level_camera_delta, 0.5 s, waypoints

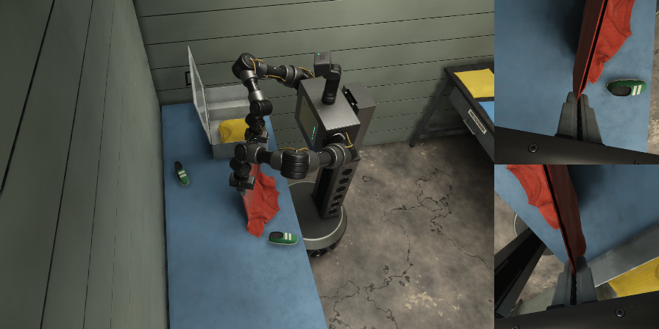R 58 1486 1240, 8 99 9, -97 6 24, 3. L -12 1485 953, 6 100 -2, 97 -6 -24, 2. Base. Camera 1772, 0 80 60, 100 0 0

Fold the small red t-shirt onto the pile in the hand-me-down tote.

R447551512506499507503 L448552513502500508498 B500500500
